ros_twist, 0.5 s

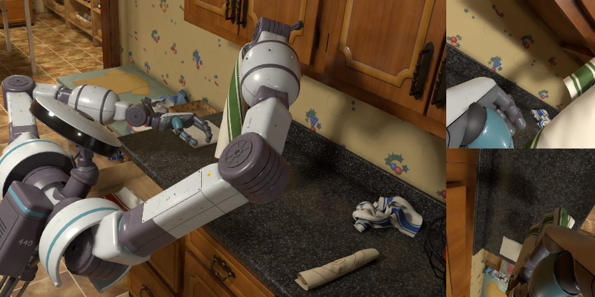R 727 1 1466, 31 95 0, 15 -5 -99, 0, tips 21 53 153, 31 65 156, 6 62 154. L 676 168 1099, 8 -95 -30, -99 -5 -8, 41, tips 22 -27 153, 29 -89 155, 5 -89 154. Base. Camera -305 -1171 1957, 56 68 -47, 79 -60 6

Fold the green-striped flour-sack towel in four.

right_twist: {linear: {x: 0.010, y: 0.006, z: 0.001}, angular: {x: 0.18, y: 0.29, z: -0.08}}
right_gripper: {position: 0.000}
right_thumb: {thumb_x: 0.000, thumb_y: 0.000, thumb_z: 0.000}
right_index: {index_x: 0.000, index_y: 0.000, index_z: 0.000}
right_middle: {middle_x: 0.000, middle_y: 0.000, middle_z: 0.000}
left_twist: {linear: {x: -0.004, y: 0.008, z: -0.002}, angular: {x: 0.01, y: -0.01, z: 0.03}}
left_gripper: {position: 0.041}
left_thumb: {thumb_x: 0.000, thumb_y: 0.000, thumb_z: 0.000}
left_index: {index_x: 0.000, index_y: 0.000, index_z: 0.000}
left_middle: {middle_x: 0.000, middle_y: 0.000, middle_z: 0.000}
cmd_vel: {linear: {x: 0.000, y: 0.000}, angular: {z: 0.000}}
